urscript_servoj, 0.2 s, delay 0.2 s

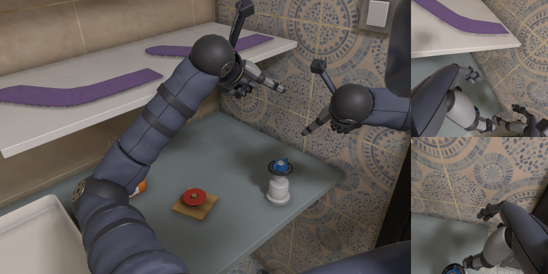R joints 88 31 -83 107 -141 97 -41, 625 -103 243, 51 33 -79, 54 -84 1, 83, tips 15 -3 124, 24 93 125, 6 97 125, -10 40 66, -21 39 60. L joints 72 29 -40 109 53 -86 105, 591 47 377, 22 -79 -57, -90 -39 18, 83, tips 15 3 124, 24 -93 125, 6 -97 125, -10 -40 66, -22 -39 60. Torso joints 620. Base. Camera -72 189 674, 84 0 -54, -4 -100 -5
servoj([1.5430, 0.5422, -1.4522, 1.8630, -2.4592, 1.6942, -0.7081]) # right
rq_move(36) # right
set_thumb([0.015, -0.003, 0.124]) # right
set_index([0.024, 0.093, 0.125]) # right
set_middle([0.006, 0.097, 0.125]) # right
set_ring([-0.010, 0.040, 0.066]) # right
set_little([-0.021, 0.039, 0.060]) # right
servoj([1.2613, 0.5141, -0.7039, 1.8962, 0.9193, -1.5069, 1.8397]) # left
rq_move(35) # left
set_thumb([0.015, 0.003, 0.124]) # left
set_index([0.024, -0.093, 0.125]) # left
set_middle([0.006, -0.097, 0.125]) # left
set_ring([-0.010, -0.040, 0.066]) # left
set_little([-0.022, -0.039, 0.060]) # left
set_torso([0.620])
set_base([0.000, 0.000, 0.0000])

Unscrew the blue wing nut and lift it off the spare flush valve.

servoj([1.5718, 0.4326, -1.4383, 1.5927, -2.1958, 1.5073, -1.1819]) # right
rq_move(96) # right
set_thumb([0.015, 0.010, 0.124]) # right
set_index([0.024, 0.083, 0.125]) # right
set_middle([0.006, 0.085, 0.125]) # right
set_little([-0.021, 0.039, 0.061]) # right
servoj([1.0423, 0.5577, -0.7008, 1.8057, 1.0626, -1.2553, 1.4893]) # left
rq_move(71) # left
set_thumb([0.015, -0.004, 0.125]) # left
set_index([0.024, -0.090, 0.126]) # left
set_middle([0.006, -0.091, 0.125]) # left
set_ring([-0.010, -0.041, 0.066]) # left
set_little([-0.021, -0.039, 0.060]) # left
